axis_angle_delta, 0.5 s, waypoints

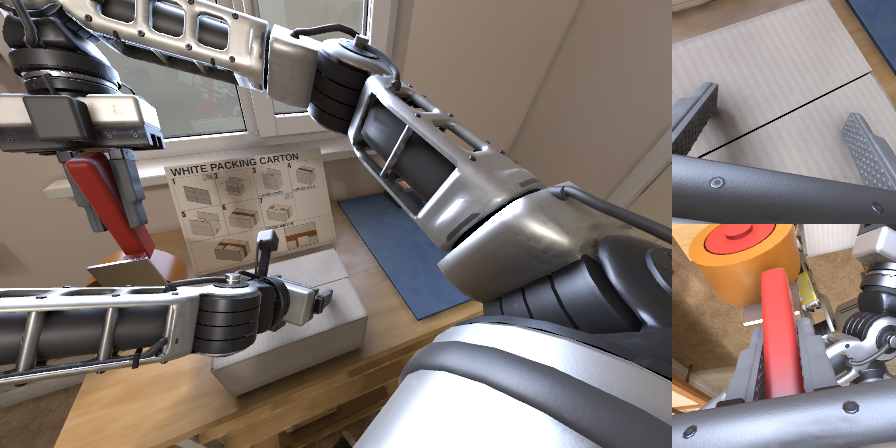R 420 -10 354, -36 20 -91, -38 -92 -6, 22. L 348 -185 140, 36 -62 -70, -86 -50 0, 100. Base. Head -42 38. Camera 104 -56 505, 59 -53 -62, -67 -74 0

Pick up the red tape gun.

right position: -1.3 -3.4 0.9; rotation: 0.90 -0.36 0.25 2.2; gripper: 0.0
left position: -0.1 0.0 -0.7; rotation: 0.77 0.62 0.14 1.0
base: 0.0 0.0 0.0
